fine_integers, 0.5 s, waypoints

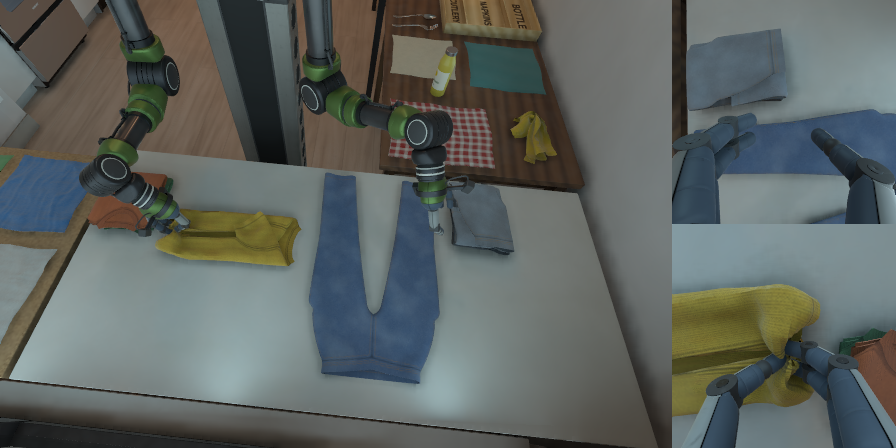R 450 -128 30, 0 -5 -100, 1 -100 5, 0, tips 0 -6 142, 12 7 145, -12 8 145. L 390 570 146, 4 46 -89, 98 -19 -6, 60, tips 0 39 146, 12 -38 147, -12 -38 147. Base. Camera 826 329 838, -48 -2 -88, -11 99 3
44974,-12838,2993,30914,188,8,0,0,-609,14227,1151,687,14468,-1152,771,14502,39033,57025,14640,-21437,-17333,-4634,5970,0,3874,14552,1151,-3781,14651,-1152,-3831,14682,0,0,0

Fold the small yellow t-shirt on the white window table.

44846,-10941,6807,30015,192,-47,0,0,277,13808,1151,-113,14168,-1152,-127,14201,39027,57028,14639,-21437,-17334,-4633,5971,0,3887,14550,1151,-3811,14652,-1151,-3795,14679,-1,-2,0
